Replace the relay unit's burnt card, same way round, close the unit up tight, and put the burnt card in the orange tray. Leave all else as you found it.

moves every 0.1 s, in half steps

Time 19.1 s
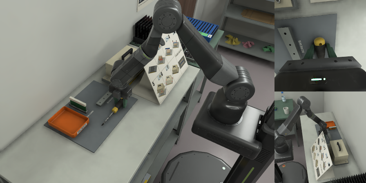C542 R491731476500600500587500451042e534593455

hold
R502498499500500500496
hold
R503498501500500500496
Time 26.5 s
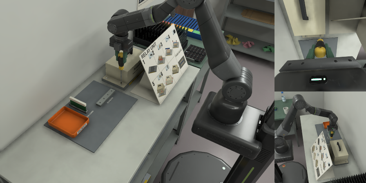C542 R490686513500600500588500452031e555577470

R502510499
R502508499
R502504499
hold
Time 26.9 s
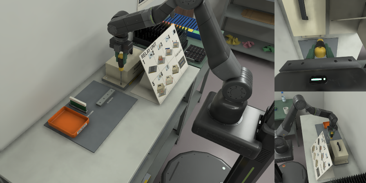C542 R490688513500600500588500452031e554577470

hold
R500502500500456500500
R499502498500414500500
R499502498500398500500
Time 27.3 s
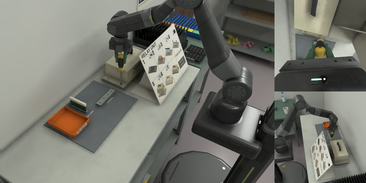C542 R490688513500600500598500481031e554578470

R499502496498396501500
R499502496498396501500
R500502496498396501500
R500502496498396501500
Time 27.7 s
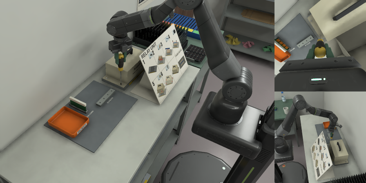C542 R490688512500600500579500562031e553578470

R502502493498396501500
R502502493498396501500
R502502495498396501500
R502502495498396501500
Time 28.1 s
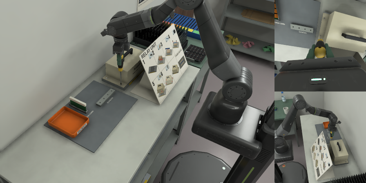C542 R490688512500600501514499599031e554578469

R504502494498396501500
R504502494498394501500
R505502496497394499500
R505502496497396499500
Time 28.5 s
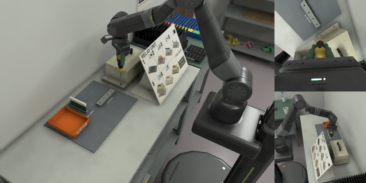C542 R490688511500600501441499580031e554577469

R508502497497396499500
R508502497497396499500
R508502497497396499500
R506502500497396499500
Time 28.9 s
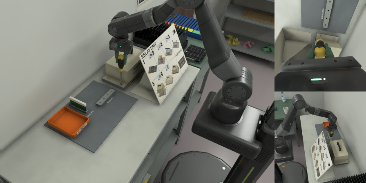C542 R490688511500600501401499517031e554577469

R506502500497396499500
R506502500497396499500
R506502500499396498500
R504502500499396498500
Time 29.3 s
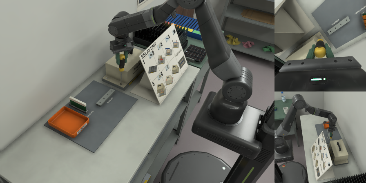C542 R491688511499600501417500444031e555577469

R505502502499402498500
R504502500497438499500
hold
R504502499500496500500
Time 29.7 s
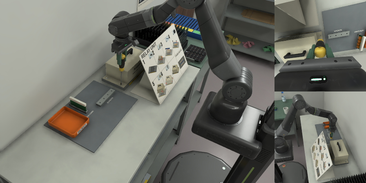C542 R491688512499600500443500418031e555577470

hold
hold
R500496500499508498500
R499492498499522498500
